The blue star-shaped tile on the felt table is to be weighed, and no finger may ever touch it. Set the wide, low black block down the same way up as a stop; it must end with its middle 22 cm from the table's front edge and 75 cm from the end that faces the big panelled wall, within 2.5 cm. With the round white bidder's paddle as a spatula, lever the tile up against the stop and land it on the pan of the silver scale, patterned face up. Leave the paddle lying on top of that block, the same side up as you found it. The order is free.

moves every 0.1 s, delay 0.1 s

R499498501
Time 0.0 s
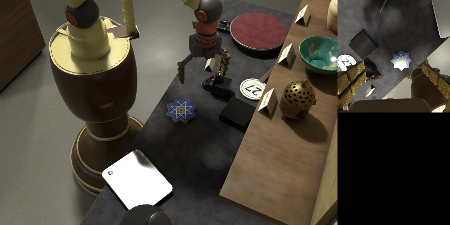C552 R529723464500600499406500465132e448609515

R502502501500502500500
R506508502500505500500
R513519503500510500500
R521528504500515500500
R526534505500518500500
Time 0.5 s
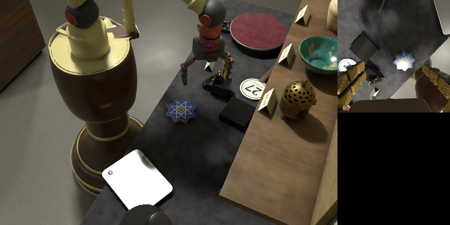C552 R532728465499600500403499474132e452611514

R528536505500520499500
R528536506500520499500
R528536505500520499500
R528536506500520499500
R529537505499521499500
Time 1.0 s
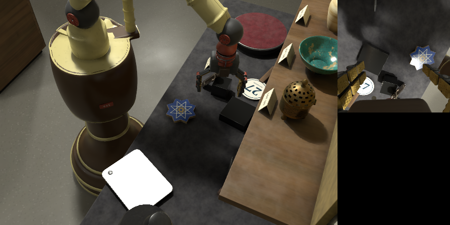C552 R547747467499600500400499508132e468620508

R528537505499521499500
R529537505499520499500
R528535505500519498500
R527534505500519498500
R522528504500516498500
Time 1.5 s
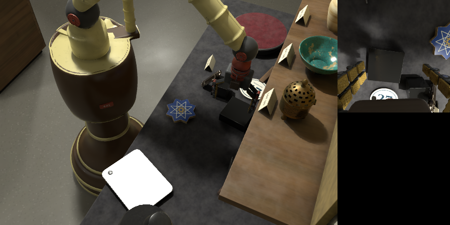C552 R562766470499600500409499542132e484634505

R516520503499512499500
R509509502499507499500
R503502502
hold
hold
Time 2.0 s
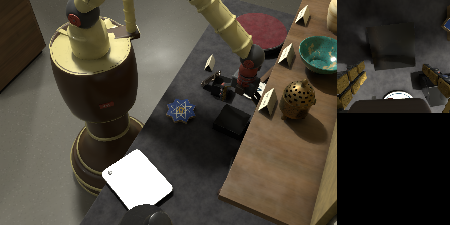C552 R569774471499600500417499556132e491641504

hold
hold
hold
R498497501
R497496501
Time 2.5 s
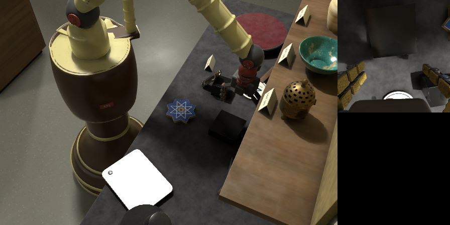C552 R569774471500600500417500555132e491641504

hold
hold
hold
R495503494500499499500
R490508487
R484513480500498500500
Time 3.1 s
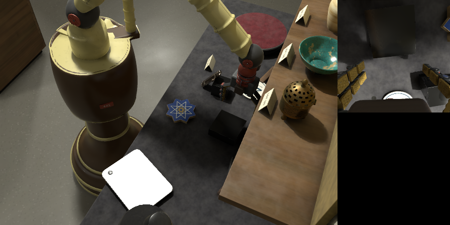C552 R568774470500600500417500555132e491641503

R482515476500498500500
R480517475500498500500
R480517475500498500500
R484513479
R488509484499498500500
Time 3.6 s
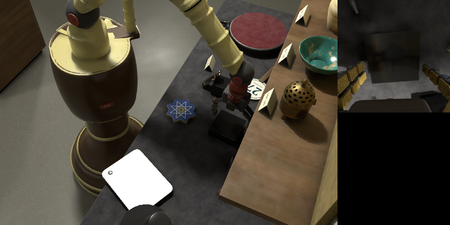C552 R560783458500600500415500552132e490645496

R493504492
hold
hold
R499498501500500500464
hold
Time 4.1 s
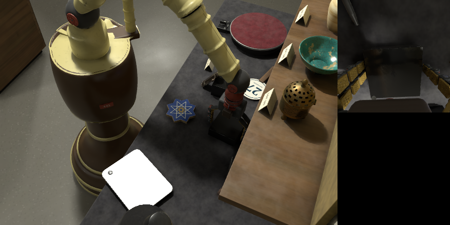C552 R557786454500600500414500551132e489646493

hold
hold
hold
hold
hold
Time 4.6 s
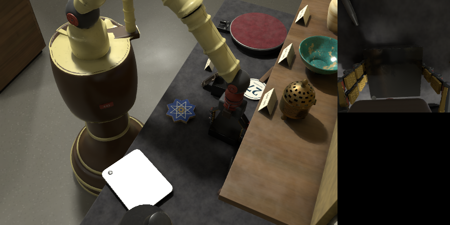C552 R557786454500600500414500551112e489646493

hold
hold
hold
hold
hold
R492493504500503499500
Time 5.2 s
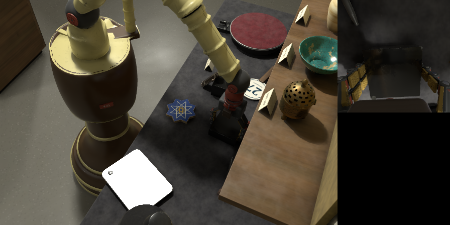C552 R557786454500600500414500551110e489646493

R484487505500505499500
R471482498500509500500
R461481486500512500500
R454485475500514500500
R453491468500515500500
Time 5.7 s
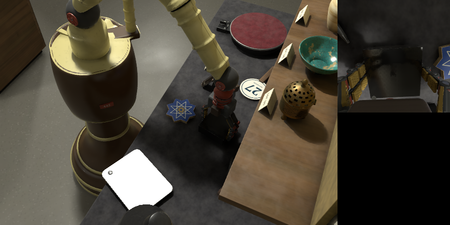C552 R545781451501600500422501562110e482640493

R453494465500514501500
R456496467500514501500
R466500475499512501500
R477507485499509501500
R489512493499505501500
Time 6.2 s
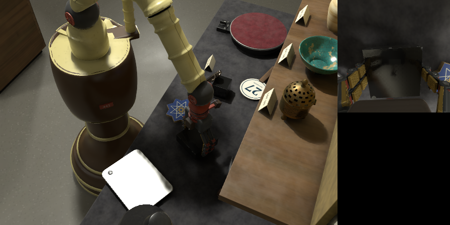C552 R525781436500600500438500579110e471636486

R496513498500502500522
R499508500
R499501501
hold
hold
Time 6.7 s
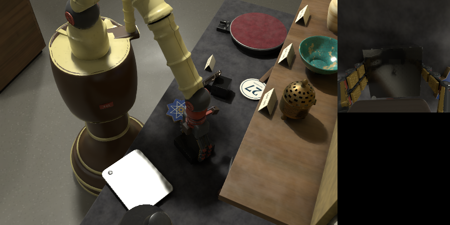C552 R524786434500600500441500580115e472639483

hold
hold
hold
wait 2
R498489501
R500478502500499500460
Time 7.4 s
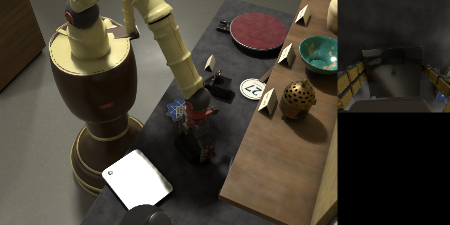C552 R524786434500600500440500580132e472639483

R505464506500498500460
R511459515500498500460
R521467528500498500500
R529480540500497500500
R534491546
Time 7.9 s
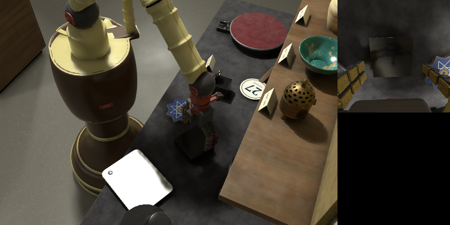C552 R528771440500600499439501579131e469631490

R536492547501497500460
R535491546501497500460
R535490546501497499460
R535490547501498499460
R535491547501498499463
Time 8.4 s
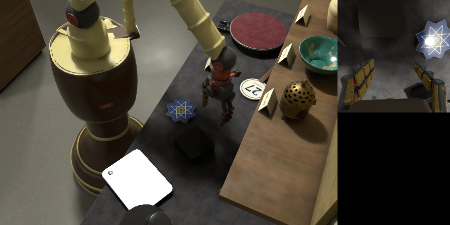C552 R546767463500600499435500576092e476630502

R535491547500497500500
R535491546
R535491547501498499500
R535491546501498499500
R534491546501497499500
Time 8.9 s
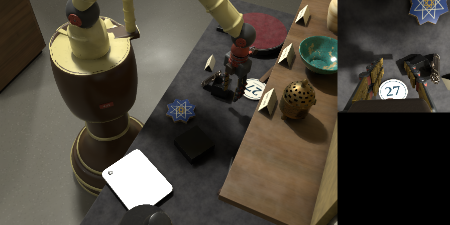C552 R563763487499600499432500573055e484631513

R535490546501497499500
R535491546501497499500
R536491546
R535492547500498500500
R534492546500497500500
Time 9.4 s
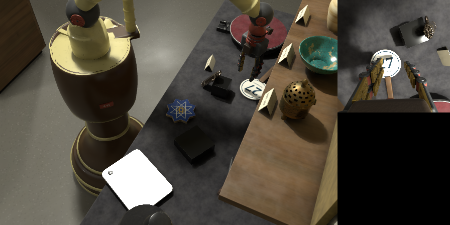C552 R581760510500600500429500570055e492635524

R532501544501497499500
R529512539501497499500
R518530526501497499500
R508541513500497499500
R500539503
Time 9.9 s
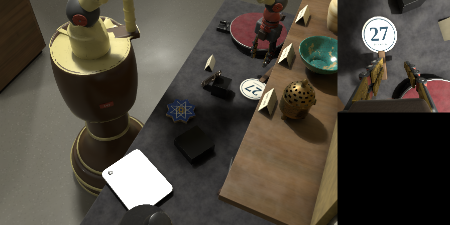C552 R596764531499600500425500566055e503646533

R498526500
R498512499
hold
hold
hold
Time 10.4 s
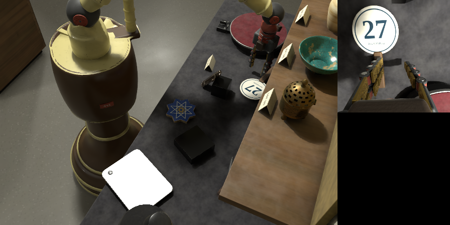C552 R597777531500600500424500565055e507652533

R506502497499500499500
R514505493499500498500
R520510489498500498500
R520513489
R514515492500500500500
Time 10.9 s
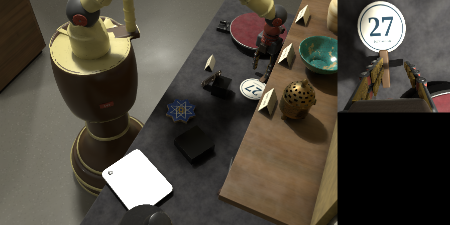C552 R602779529502600498424502565055e510656533

R508513495502500501500
R502507498502500501500
hold
hold
R499501501500500500460
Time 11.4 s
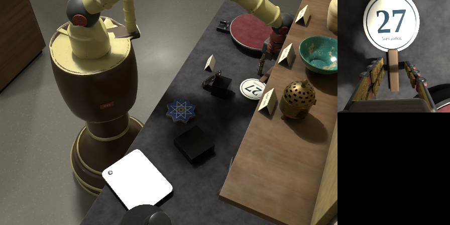C552 R607784526500600500424500565055e514664531

R499501501500500500460
R499501501500500500460
hold
R498501501500500500460
R497501502501500500460
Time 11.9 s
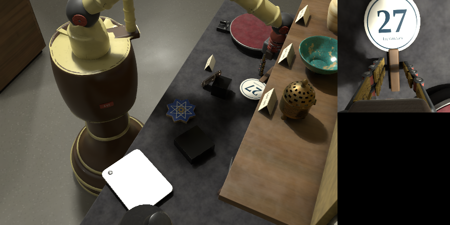C552 R607784526500600499424501565043e514664531

R497501502501500500465
R497501501
hold
hold
hold
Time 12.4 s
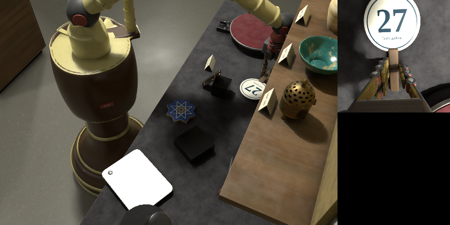C552 R607784526500600500424500565024e514664531

hold
R492493504500497501500
R486484506499494501500
R480468510499489501500
R474456512498486501500
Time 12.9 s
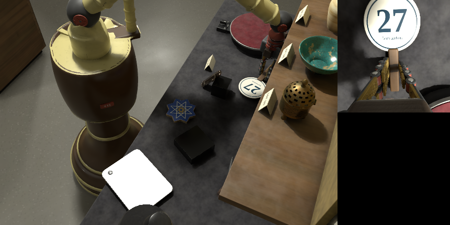C552 R604781528500600499421500561023e513661531

R470450515498484502500
R468450515497483502500
R469453511497481502500
R470458506497480502500
R472466498497480502500
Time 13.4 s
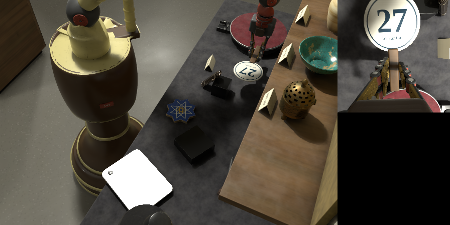C552 R589759533500600495406501535023e499640536

R474473491497480502500
R475481483497480502500
R477486479497480502500
R478491476496481501500
R480493474496481500500
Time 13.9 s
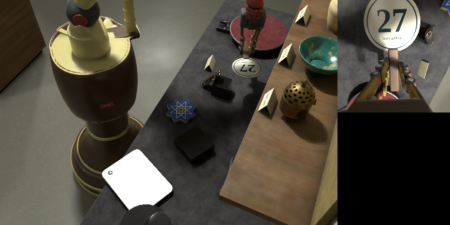C552 R577749526500599490400500501023e486629535

R480493473496480500500
R480493472497480500500
R480494472497480499500
R480495472497481499500
R480495472496480499500
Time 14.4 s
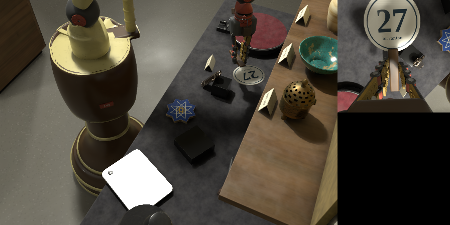C552 R568747512506599486406501467023e477622530

R480495473496480499500
R480494473497480498500
R481494472497481498500
R481494472497481498500
R481495473497481498500
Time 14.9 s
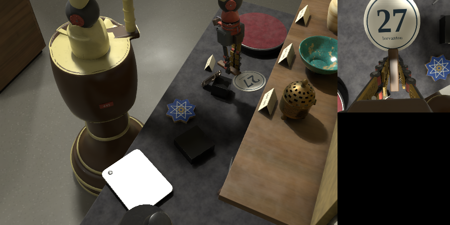C552 R559745497514598484422501437023e467617526

R480494473497480498500
R480495473497480498500
R481498474497481497500
R482502475498481497500
R483508478498480498500
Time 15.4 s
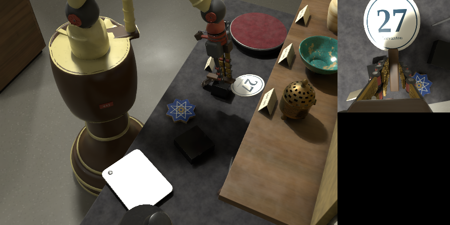C552 R551745483523596486448501415023e457613521

R486515480498480497500
R489527486498481497500
R492537490498481497500
R495545496498482497500
R497547499499484497500
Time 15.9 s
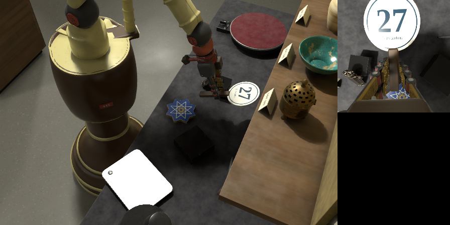C552 R546758475531595494480500402023e458617514

R497538501499488498500
R498525501500491498500
R498511502
hold
hold
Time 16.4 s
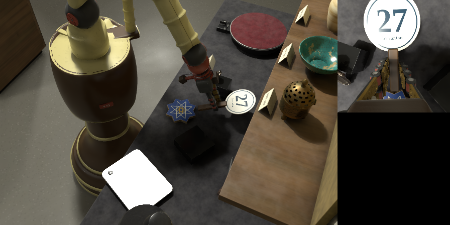C552 R546773475534594499496500400023e464626509

hold
hold
R498506501
R497512503
R492513504
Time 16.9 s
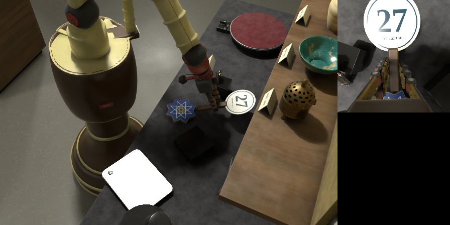C552 R545774476534594499496500400023e464627508

R487508503
R481502503
R477499503
R473498503
R472499502
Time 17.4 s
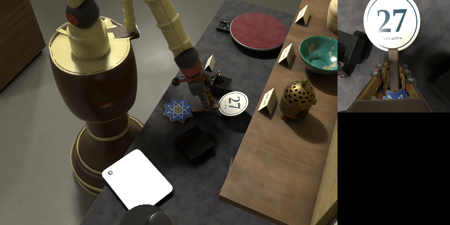C552 R538778477535594499495500400023e461629509

R472499502
R472499502
R474499503
R477499502
R481499502
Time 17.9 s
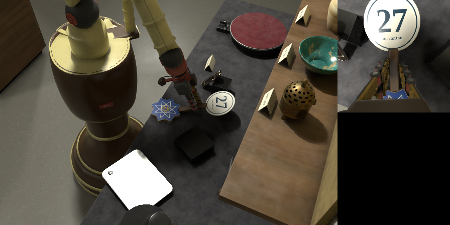C552 R526778477535594499496500400023e452627511

R485498502
R492490501
R494482501
R480480502501498503500
R461486503502497506500
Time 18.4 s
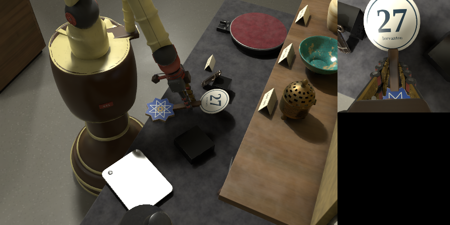C552 R520774477534594499496500400023e447625513

R446493504503496507500
R440498504503496508500
R438501505503496509500
R439501505503496510500
R439502506503496510500
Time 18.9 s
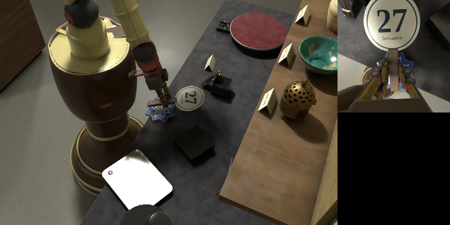C552 R493772479522597505502505400023e437618515

R439502505503496510500
R438502505502496510500
R438501505502496510500
R438501506502496510500
R439501505502496511500
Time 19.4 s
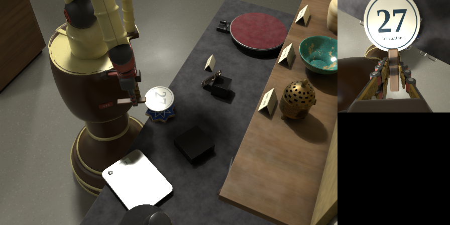C552 R463773480507599511508510401023e429615516

R441502505502496511500
R445502505502496510500
R456501504502497508500
R469500503501498506500
R484499501
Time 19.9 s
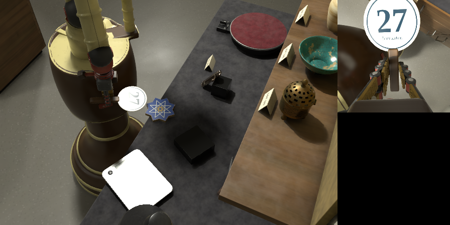C552 R437775482492599514512515402023e424614516

hold
hold
hold
hold
R497507501e505503486
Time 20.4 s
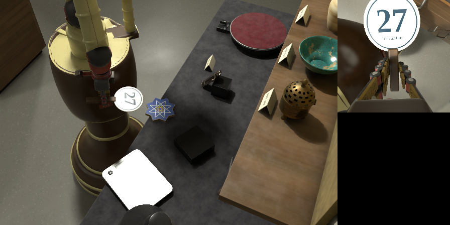C552 R435775482490598514512515402023e424614516

R496517502e508508477
R497525503e511512472
R501525504
R512515508
R522504511
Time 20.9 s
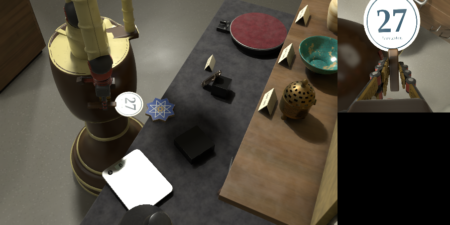C552 R435785483489598514512516402023e428618506

R524495511
R519491508
R511486504
R505483501
R507485498
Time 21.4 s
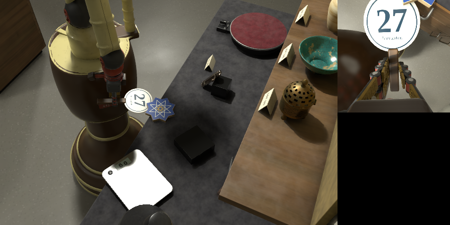C552 R444782487489598514512515402023e432617509

R513490497
R520496496
R524499494
R525501492
R525501490
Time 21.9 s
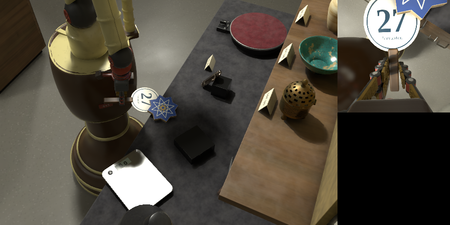C552 R453779485489598514512515402023e434616510

R524500487
R524500483
R522499479
R522499475
R521498472
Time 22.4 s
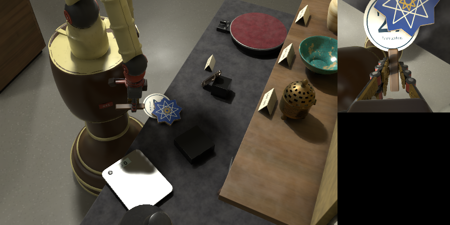C552 R466780477489598514512515402023e441619505

R520499471
R519498471
R518499474
R515498478
R512498483
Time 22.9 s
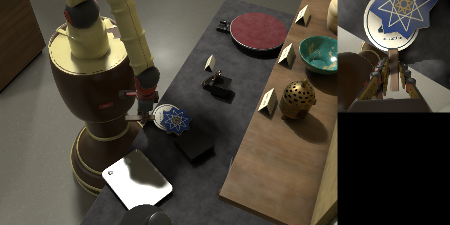C552 R476780463489598514512516402023e448624496

R509497486
R509498487
R509497487499501498500
R508498489
R505497493
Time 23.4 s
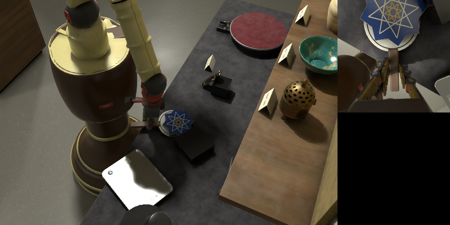C552 R481781456489598514512515402023e451626492

hold
hold
hold
hold
R498497502498500497500
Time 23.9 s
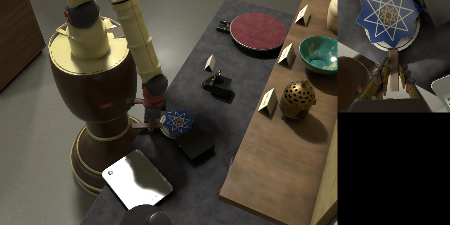C552 R482780455489599513512515402023e452627492

R496496504495500495500
R494492506492501492500
R492487507491501491500
R488480501492502493500
R483476491496504496500
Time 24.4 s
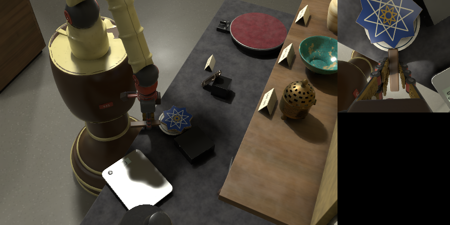C552 R480778456499600503511503401023e446622498

R478482478499507499500
R473491468500509500500
R471497464500511501500
R470497464500511501500
R470495465500511502500
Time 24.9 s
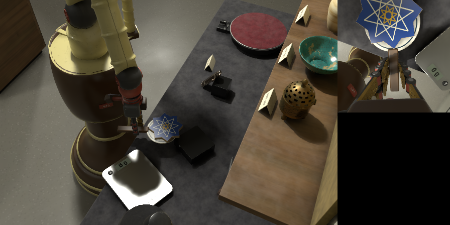C552 R469772443500600501497501400023e438619498

R471495464500511502500
R472495463500511502500
R472497463500511502500
R472497463500511501500
R473496462499511501500
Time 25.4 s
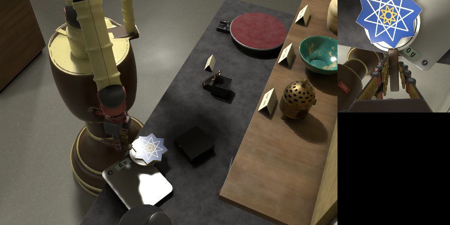C552 R455771425496600502478501402023e434622488

R473496461499511501500
R475496463500510503500
R482496470503508507500
R492495479505505512500
R501494489506502515500
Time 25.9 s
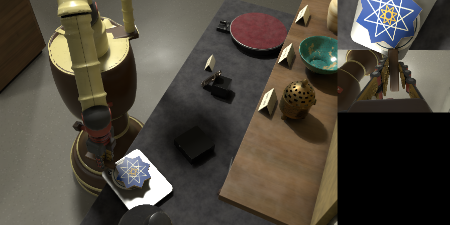C552 R444770407489599506462502408023e431627476

R507490494506500516500
R509486498506500515500
R507483499505500513500
R498487502504500508500
R489493505502500504500
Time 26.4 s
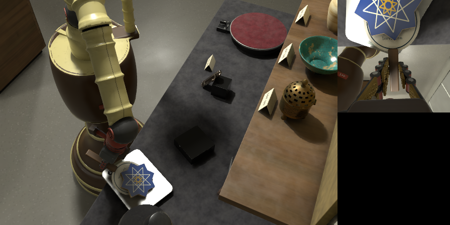C552 R447765404464592515461500408023e441634469

R482499508
R479501510499500499500
R477502511498500497500
R476504512498500495500
R474504512497500494500
